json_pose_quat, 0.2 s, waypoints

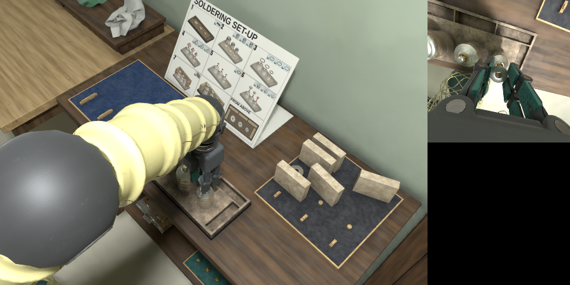R 612 -355 141, 0 0 -100, -19 -98 0, 28. Camera 199 -687 977, 49 36 -79, 60 -80 0
{"arm": {"position": [0.612, -0.355, 0.141], "rotation": [0.001, -0.995, 0.096, 0.000], "gripper": 0.028}}

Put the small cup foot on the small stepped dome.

{"arm": {"position": [0.612, -0.355, 0.137], "rotation": [0.002, -0.995, 0.095, 0.000], "gripper": 0.025}}
